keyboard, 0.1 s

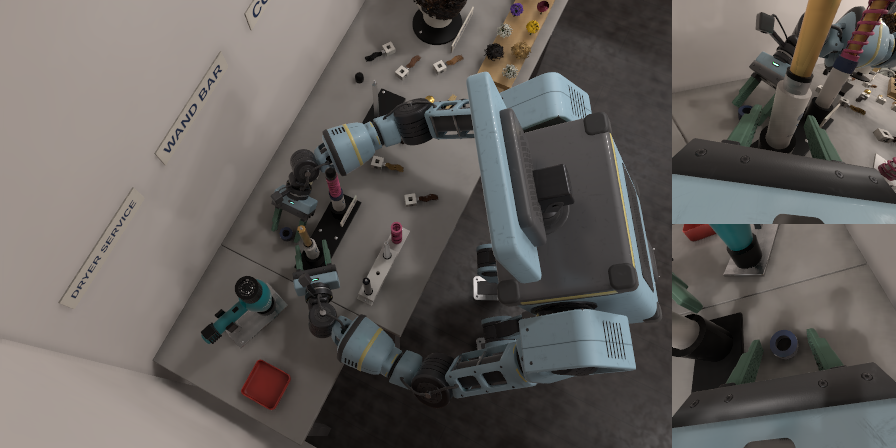R -299 1699 537, -33 69 -64, -88 2 48, 62. L -219 1631 470, -17 23 96, 98 -1 18, 60. Base. Camera 1719, -9 95 31, 100 9 0

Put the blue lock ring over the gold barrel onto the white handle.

L> a1 w1
